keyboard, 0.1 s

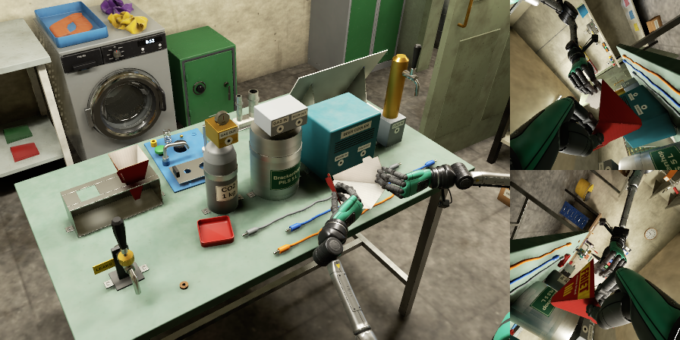R 357 913 1115, -82 7 57, -57 2 -82, 0, tips 16 38 124, 22 49 125, 5 48 123, -12 47 121, -27 49 109. L 224 905 1039, -25 3 97, -95 18 -25, 0, tips 16 -40 124, 23 -51 126, 4 -50 123, -12 -48 121, -27 -49 109. Base. Camera 1083, 0 62 79, 100 1 0

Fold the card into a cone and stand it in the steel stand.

R> a4 r1 s2 i3 q1 l3 L> r1 k1 e1 j3
